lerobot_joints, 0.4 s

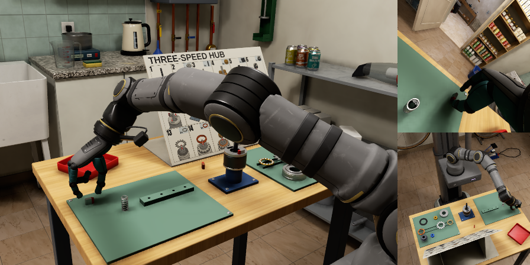R joints -36 60 -42 57 76 73 -93, 572 257 29, 0 0 -100, 13 99 0, 14, tips 13 21 105, 13 58 105, 6 37 63. Torso joints 530. Base. Camera -108 461 422, 76 -54 -36, -57 -82 3
{"j1.pos": -36.5, "j2.pos": 60.1, "j3.pos": -41.9, "j4.pos": 56.9, "j5.pos": 75.5, "j6.pos": 72.7, "j7.pos": -92.9, "grip.pos": 17, "thumb_x.pos": 12.7, "thumb_y.pos": 20.7, "thumb_z.pos": 104.6, "index_x.pos": 13.2, "index_y.pos": 57.7, "index_z.pos": 105.4, "middle_x.pos": 5.5, "middle_y.pos": 36.9, "middle_z.pos": 62.5, "t1.pos": 530.3, "forward.pos": 0.0, "left.pos": 0.0, "turn_left.pos": 0.0}

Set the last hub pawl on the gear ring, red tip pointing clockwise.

{"j1.pos": -36.8, "j2.pos": 60.4, "j3.pos": -41.1, "j4.pos": 58.8, "j5.pos": 75.9, "j6.pos": 71.2, "j7.pos": -94.7, "grip.pos": 18, "thumb_x.pos": 12.8, "thumb_y.pos": 20.5, "thumb_z.pos": 104.6, "index_x.pos": 13.1, "index_y.pos": 57.6, "index_z.pos": 105.3, "middle_x.pos": 5.5, "middle_y.pos": 37.0, "middle_z.pos": 61.9, "t1.pos": 530.3, "forward.pos": -0.2, "left.pos": 0.2, "turn_left.pos": 0.0}
